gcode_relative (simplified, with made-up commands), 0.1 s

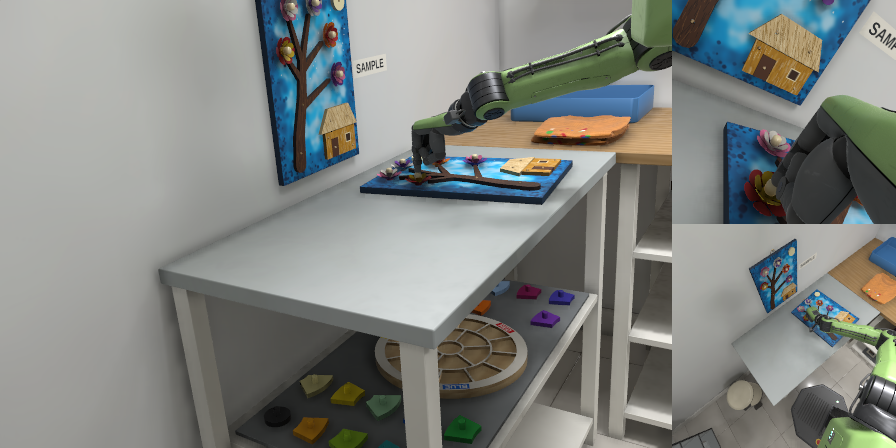R 456 -507 52, 31 -12 -94, 73 -60 32, 0, tips 21 44 80, 17 49 125, 6 44 74, -10 40 66. Base. Camera 231 766 379, 30 -90 -32, -96 -28 -10

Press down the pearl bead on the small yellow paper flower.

G91 G1 X0.2 Y0.1 Z-1.7
